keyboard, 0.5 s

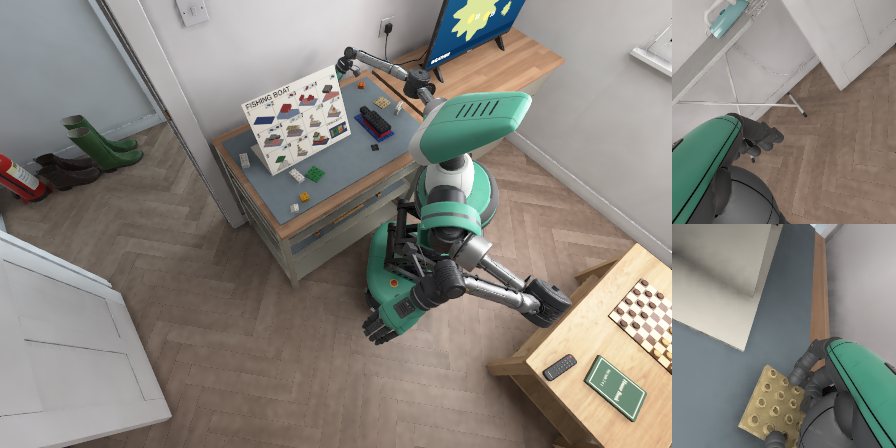R 14 1024 1243, -2 100 0, -91 -2 -41, 29, tips 16 16 109, 16 78 110, 6 43 68, -10 41 61, -21 40 55. L 162 789 148, 0 100 -1, 87 0 49, 96, tips 15 12 123, 21 -106 124, 4 -106 125, -13 -107 122, -28 -104 102. Base. Camera 1054, 4 88 46, 100 -4 0

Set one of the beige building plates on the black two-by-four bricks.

R> r20 x15 thumb 0 3 -1 index 1 -3 -1 middle 0 1 -2 ring 0 2 -3 little -1 0 -1
